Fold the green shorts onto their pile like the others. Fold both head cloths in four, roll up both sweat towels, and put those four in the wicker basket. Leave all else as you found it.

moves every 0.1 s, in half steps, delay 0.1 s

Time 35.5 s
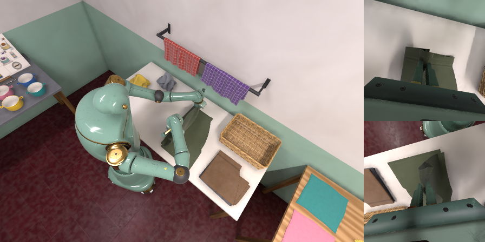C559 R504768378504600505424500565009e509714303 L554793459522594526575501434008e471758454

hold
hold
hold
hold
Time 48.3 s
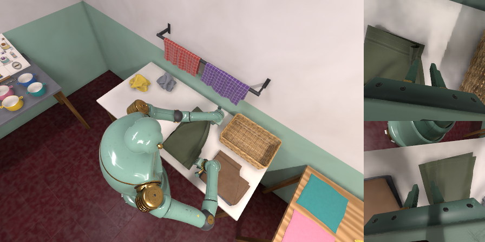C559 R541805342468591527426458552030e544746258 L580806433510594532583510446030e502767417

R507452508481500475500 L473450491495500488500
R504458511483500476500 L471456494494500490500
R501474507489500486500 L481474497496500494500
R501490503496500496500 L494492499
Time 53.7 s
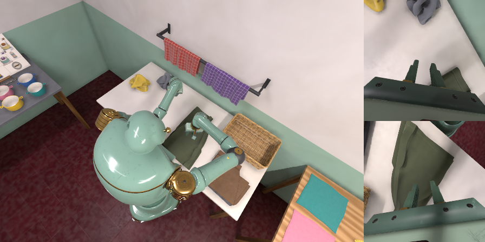C559 R528775385482598503402482495033e578708324 L501775473498594534600501503033e467748396

R515500496500490496500 L502500479496526504500
R519502494500488496504 L504502475496530504500
R522504493500486496500 L504504475497532505500
R522506496500486496503 L505506473496534507505
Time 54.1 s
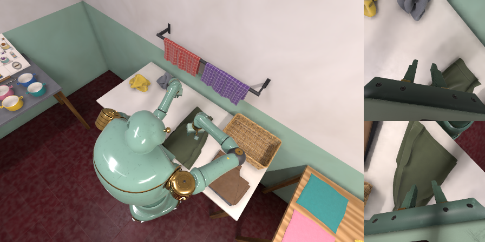C559 R531775385484599502402484488037e578707323 L502775469502595532599503485034e466750394

R520506497500486496500 L506506471495534506500
R520506497501488494503 L506506471495534506500e488512496
R520508497501488494500 L505508473495534506500
R517508497500486496503 L505508473495534506505
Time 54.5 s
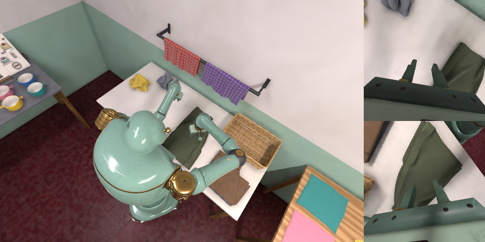C559 R536777384488599501404488476043e579708322 L503777462505596528590508457039e464753391

R517510497500486496500 L506510471495534506500
R517510497500486496500 L508508471496534504500
R516510499501486494500 L506510471497534505500
R515512501503488495505 L506512471496534507505
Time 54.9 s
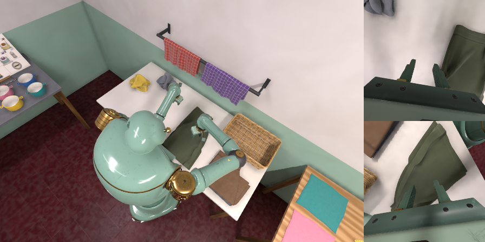C559 R540779383491600500406491466046e579709321 L505779456508597523575509434044e463756388

R515512501502488496500 L506512471495534506500
R515512501500486496503 L508512471495534506500
R513514502501486494500 L506512471495534506500
R510514503501486494503 L506512471495534506505
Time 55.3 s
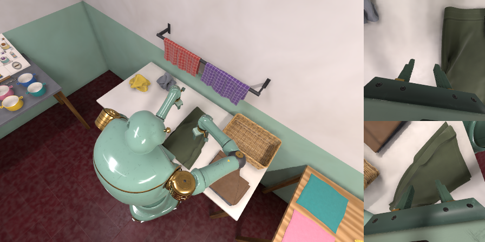C559 R544782384494600500410495456054e579711321 L506782450509598518554510417049e462757386

R510514503500486496500 L506514470495534506500e491508495
R511516505500486496500 L506514470497534505500
R508516506500488496500 L506514471497534505500
R506516505500488496506 L508514471495534506505
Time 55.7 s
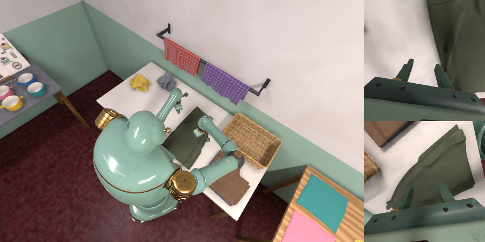C559 R546786385498600499415498447057e578713322 L508785443508599513530510405054e460759384

R506518505502486496500 L508516471495534506500
R507520508501486498503 L506516470495534506503e489506499
R508524511501486498500 L507514468496534504500e488506501
R506528510500486500503 L509514469496534504500
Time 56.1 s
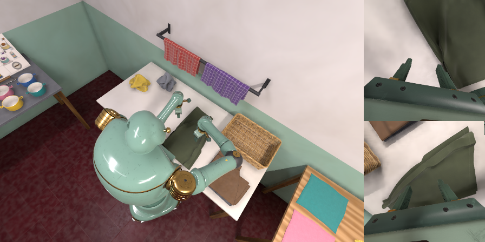C559 R548790387500600499421500438066e576717323 L509789437506600507503507400062e458760384

R505532507500486500500 L510516467497534505500
R507536508503486499503 L512518463498534504505
R505536507503486499500 L512520459496534503500
R504536506500486500503 L514520460496534503503
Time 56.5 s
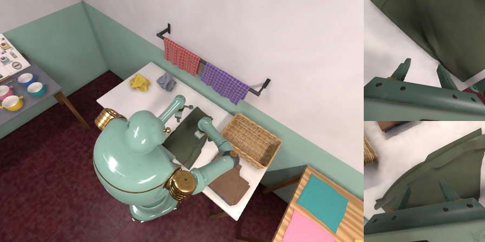C559 R549798389500600500429500430072e574722324 L512793429504600504477505403067e457761382

R504536506500486500500 L512522463498534504500
R501536503500490500500 L510526467498534504503
R500534500501494498500 L510530471496534503500
R500536500 L509534478496534503500
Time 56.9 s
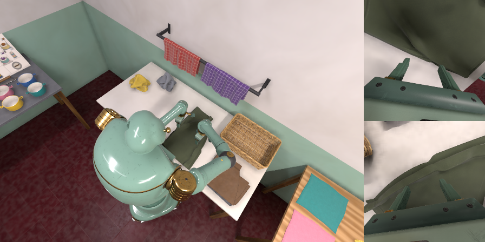C559 R550806390500600499435499424075e571727325 L515798421502600502452503413073e454763382

R500536500 L505540487498528504500
R498534499 L501548494499520502500
R500528500 L499554497
R500522500 L498556499498502499500
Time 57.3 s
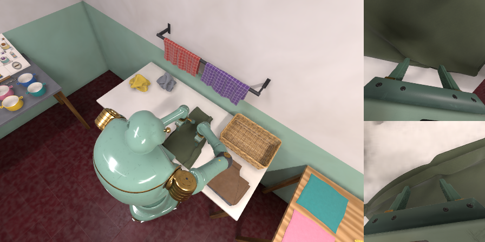C559 R550814390500600499436500424075e568731326 L516808418500600500436500423073e451763386

R500514500 L497542501
R498510499 L500526500
L500512500
hold
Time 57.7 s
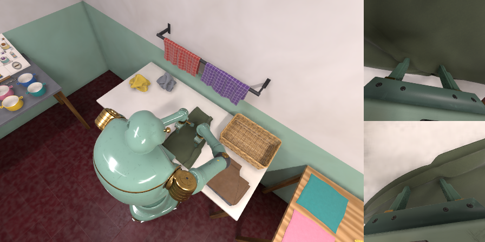C559 R550817390500600500436500424075e567732326 L516817418500600500436500424073e450763388

hold
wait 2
R502500501 L498500499
hold
hold
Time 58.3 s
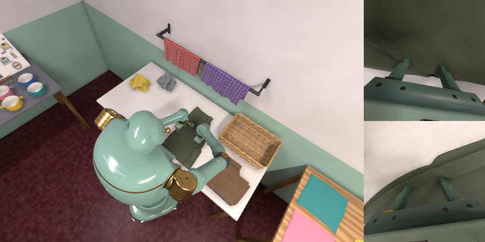C559 R550817390500600500435500424075e567732326 L516817418500600500436500423073e450763388

hold
R500498500
R500500500 L500500500
R500504500 L500504500
R498506499 L500506500
hold
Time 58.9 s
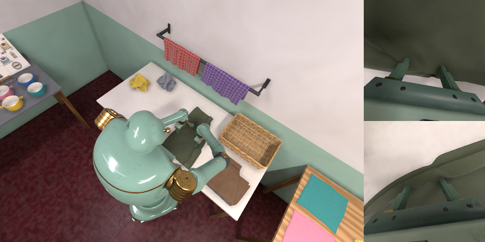C559 R550818390500600500435500424075e567733326 L516817419500600500436500423073e449763388

hold
R500500500 L498500499
hold
L498502499
R500504500 L500506500
R500506500 L500506500
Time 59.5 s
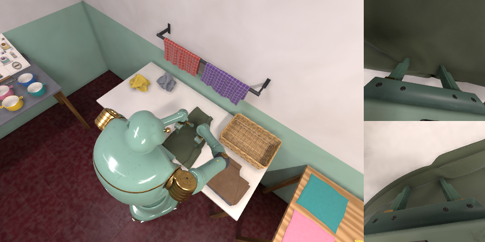C559 R550819390500600500435500424075e566733326 L516818418500600500436500423073e449763388

hold
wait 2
R500504500 L498506499
R500508500 L498508499
L498508499
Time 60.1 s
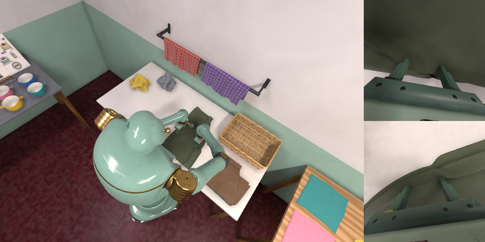C559 R550820390500600500436500424075e566734327 L516819419501600500436500423073e449763388

hold
hold
hold
R500504500500500500493 L498508499499500502496
hold
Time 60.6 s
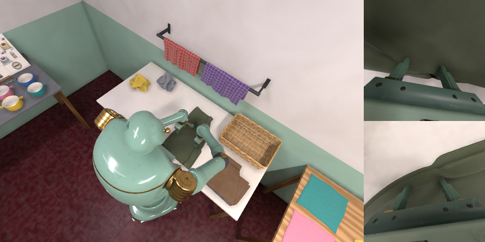C559 R550820390500600500436500424073e566734327 L516819419501600500436501423073e449763388

hold
L498506499
R500504500500500500494 L498506499498500499493
hold
L498506499499500502500
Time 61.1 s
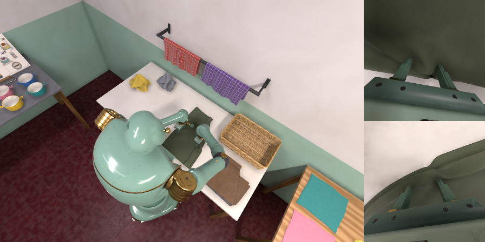C559 R550820390500600500436500424063e566734327 L516819419501600500436501423063e449763388

hold
R500504500500500500494 L498506499499500502494
hold
hold
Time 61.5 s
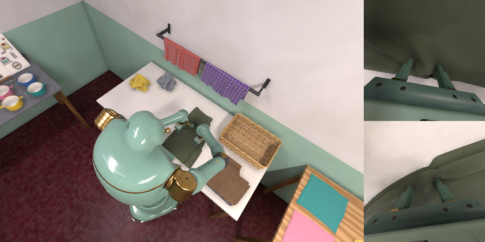C559 R550820390500600500436500423057e566734327 L516819419500600501436501423058e449763388

hold
R499504497500500500494 L498506499498500499494
hold
hold
hold
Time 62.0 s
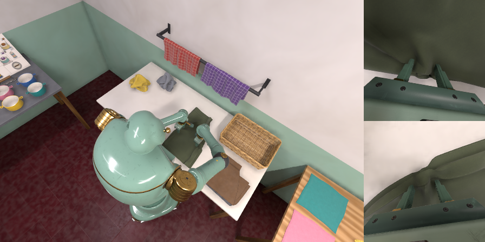C559 R550820390500600500436500423051e566734327 L516819419501600500436501423052e449763388

R500504500500500500494 L498506499499500502493
hold
hold
hold
R501504498500500500494 L498506499500500500494
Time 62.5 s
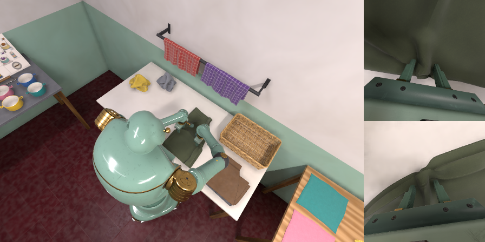C559 R550820390500600500436500423046e566734327 L516819419500600500436501423046e449763388

hold
hold
L498506499497500501500
R501504498500500500494 L498506499497500501494
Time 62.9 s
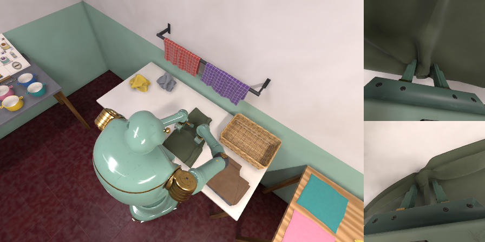C559 R550820390500600500436500423040e566734327 L516819419501600501436501423040e449763388

hold
hold
hold
R501504498500500500493 L498506499500500500493
hold
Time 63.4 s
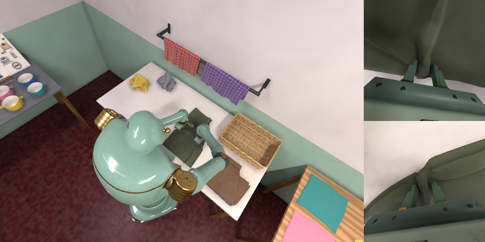C559 R550820390500600500436500424028e566734326 L516819419500600500436500424029e449763389

hold
hold
R499506497498500499494 L498506499499500502493
hold
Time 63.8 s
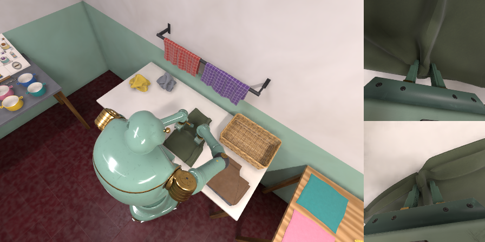C559 R550820390500600500436500424023e566734326 L516819419500600500436500424023e449763389

hold
hold
R501506498500500500493 L499506497498500499493
hold
R501506498
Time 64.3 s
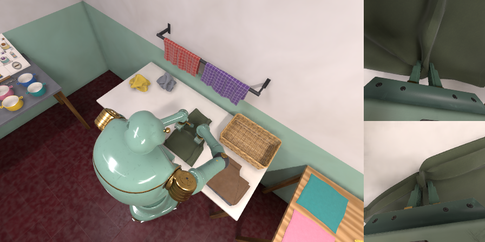C559 R550820390500600500435500424018e566734326 L516819419500600500435500424019e449763388

hold
R501506498500500500493 L498506499500500500492
hold
hold
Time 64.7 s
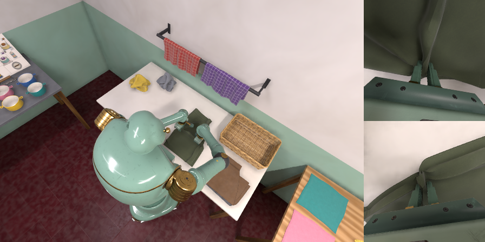C559 R550819390500600501435500424015e566733326 L516818419501600500435501424015e449763388

hold
R501508498498500499492 L498508499499500502493
hold
R502510496498500499495 L498508499500500500494
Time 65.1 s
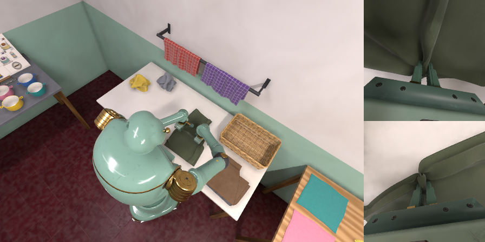C559 R550819390500600500435500424010e566733327 L516818419500600500435500424013e450763389

R502510496500500500495 L498508499500500500494
R502510496499500502495 L498510499500500500494
R502510496497500501500
hold
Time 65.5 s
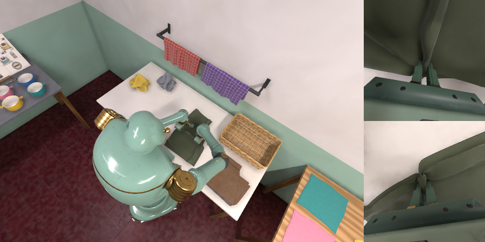C559 R550819390499600501435500424009e566733326 L516818419501600501435501424012e449763388

hold
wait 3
Le492498516
Le483494538
Le479488550
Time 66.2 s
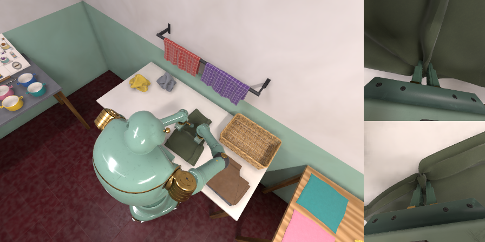C559 R550819390500600500435500424009e566733327 L516818418500600501435501424011e448762392

L497508501497498501500e482484554
L496508500e485480553
L496506500497500501495e487474552
L497506501497500501495e490470551
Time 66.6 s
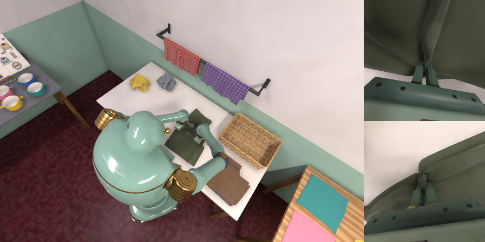C559 R550819390500600500436500424009e566733326 L516818418500600501436501423009e445758404

L497506501497500501495e494468548
R502508496 L496504500e495476536
R502504496 L496502500e496488516
R502496496 L498492499
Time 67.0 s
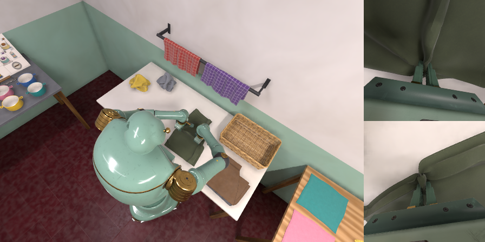C559 R550819390500600500436500424009e566733326 L516818419500600500436500424009e444753411

R500486496 L498482499
R500474496 L497472501
R501464498 L500464500
R500460500 L500460500
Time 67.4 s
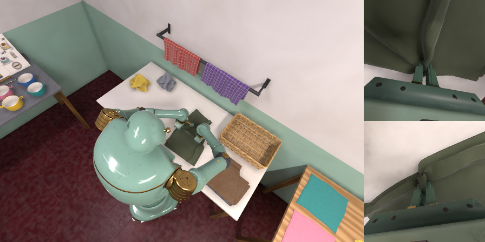C559 R550815390500600500435500424008e569731325 L516814419500600500436500423009e443752413

R500458500 L500460500
R499458497 L500460500
R501458498 L500460500
R500460500 L498460499
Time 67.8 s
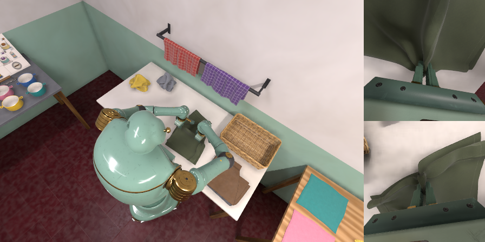C559 R550805390500600500435500424008e572726325 L516805419500600500436500424009e443749416

R498458499 L498460499
R499458497 L500460500
R500460500 L500460500
R500464500 L500464500
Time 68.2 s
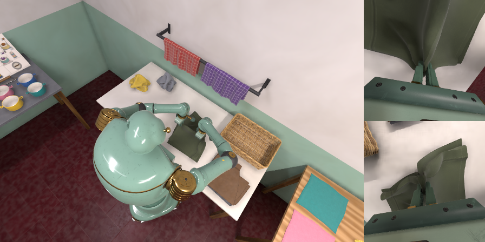C559 R550796390500600500436500424008e574721324 L516796419500600500436500423009e443746419

R498468499 L500470500
R498476499 L498478499
R500484500 L498484499
R500492500 L498492499
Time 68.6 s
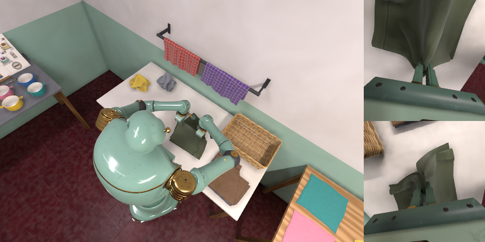C559 R550791390500600500436500424008e575718324 L516790419500600500436500423009e443744420

hold
hold
R499498497
hold
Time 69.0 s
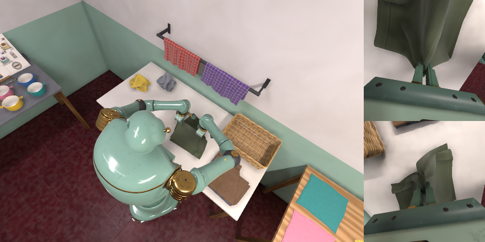C559 R550790390500600500436500424008e575718324 L516789419500600500436500424009e443744421

R500496500 L500496500
R500492500 L500492500
R498484499501500498500 L500484500503500499500
R498474499 L498474499
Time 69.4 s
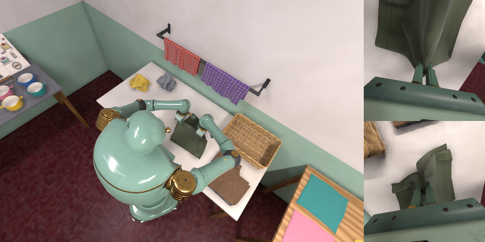C559 R550789390500600500436500424008e575717324 L516788419500600500436500423009e443743421

R501462498503500499500 L498462499503500499500
R501454498504500497500 L500452500503500499500
R498448499 L501446498504500497500
R498446499502500496500 L498446499e503474517
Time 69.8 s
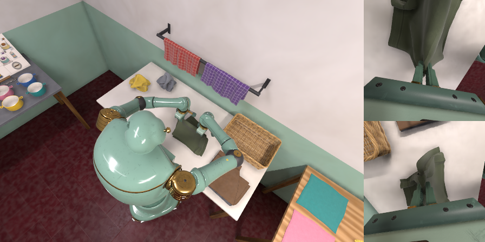C559 R550779390502600502436503424008e578711323 L516778419502600503436504424009e443738425

R499444497504500497500 L498446499503500499500
R499444497504500497500 L499444497504500497500
R499444497504500497500 L499444497504500496500
R498446499504500496500 L498444499505500494500
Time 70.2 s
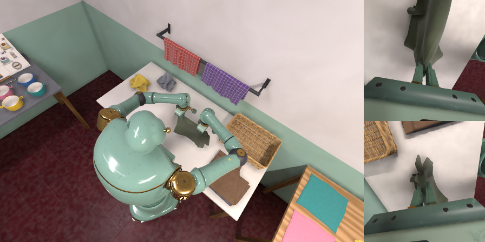C559 R550766390504600506436507424008e580703322 L516766418505600506436508424009e444730429

R498446499508500493500 L498444499508500493500
R497444496509500491500 L499444497510500494500e500468513
R496444496510500489500 L497444496511500492500
R496446496512500490500 L496446496511500492500
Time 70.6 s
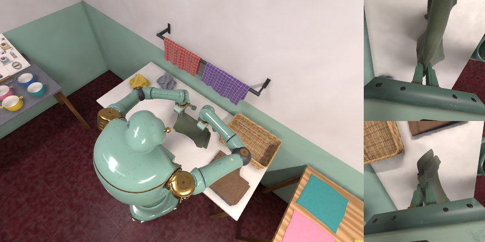C559 R550754389511599512437516424008e581696320 L515753418511599513437517425009e444723433

R496452496511500492500 L495452497511500492500
R497460496508500493500 L497458496508500493500
R497470496504500496500 L497470496504500496500
R497480496504502497500 L498480499504500497500
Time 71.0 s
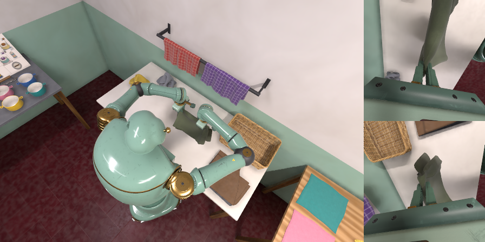C559 R549746389515597519438524426008e581690319 L515745417516597519438524426009e443716435

R498488499 L498488499
R500494500501500498500
hold
hold
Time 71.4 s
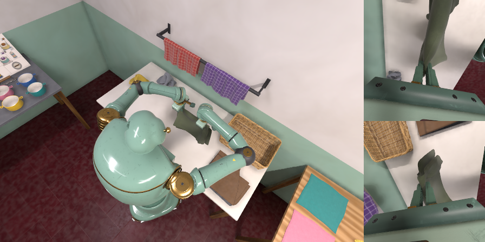C559 R549744389516597520437526426008e581689318 L514743417516597519438525426008e443715436

hold
hold
hold
B500498501
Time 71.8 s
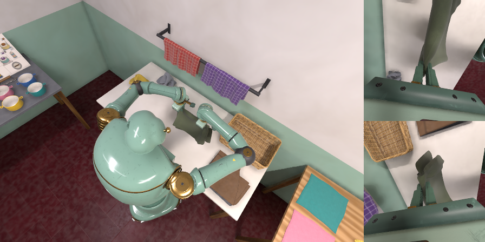C559 R549744389516597520437526426008e581689319 L514743417516597519438525426008e443715436

B499493501
B499486500
L502498496503500499500 B498479500
B497473500
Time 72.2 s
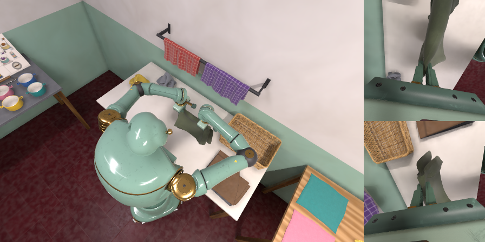C559 R553744385517597519438526426008e586689315 L518743414517597520438526426008e447715431

B497468500
R499498497 B496462500
B496457500
B496454500
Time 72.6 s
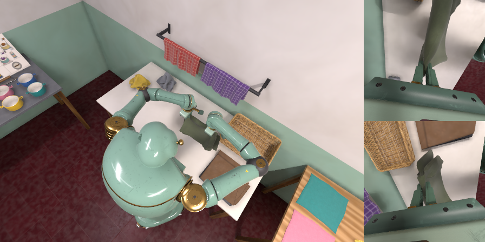C559 R564744373517597519438526426008e597689303 L530743402517597520438526426008e459715420

B495451500
B495448500
B495446500
B495445500
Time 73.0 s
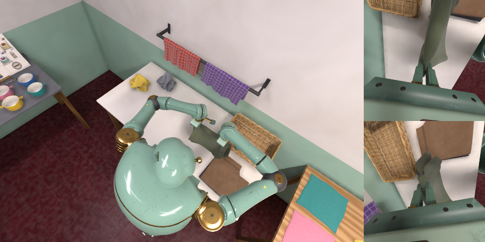C559 R580744356517597520438526426008e613689286 L546743385517597520438526426008e475715403

B495445500
B494446500
L498498499 B494448500
B495451500
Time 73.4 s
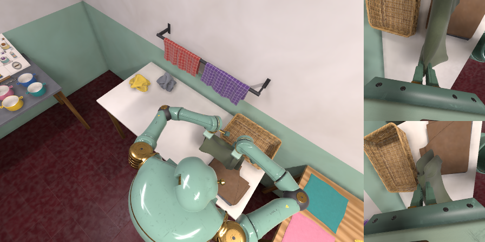C559 R597744339516597520438526426008e630689269 L563743368517597520438526426008e491715386

B496454500
B496458500
B496463500
B497468500
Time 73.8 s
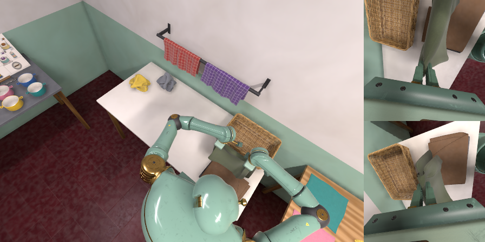C559 R611744325516597520437525426008e643689256 L576743354517597520438526426008e505715373

B498474500
B498480500
B499486500
B499493500
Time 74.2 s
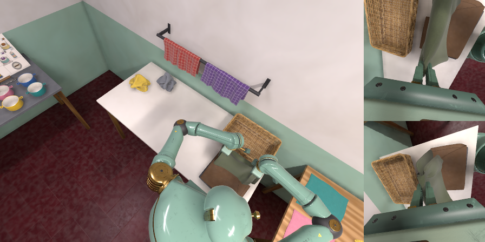C559 R617744319516597520438526426008e650689249 L583743348517597520438526426008e511715366

hold
hold
hold
hold
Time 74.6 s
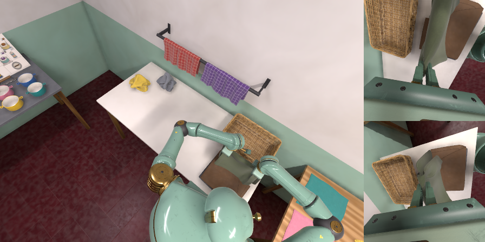C559 R617744319517597520438526426008e650689249 L583743347517597520438526426008e512715365

hold
hold
hold
hold
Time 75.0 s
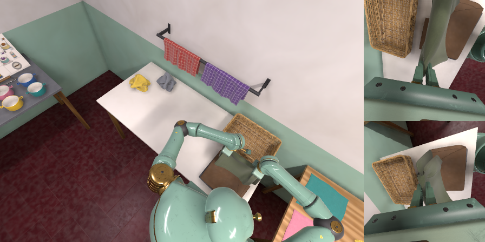C559 R617744319516597520438526426008e650689249 L583743347517597520438526426008e512715366

hold
hold
hold
R500494500 L500496500
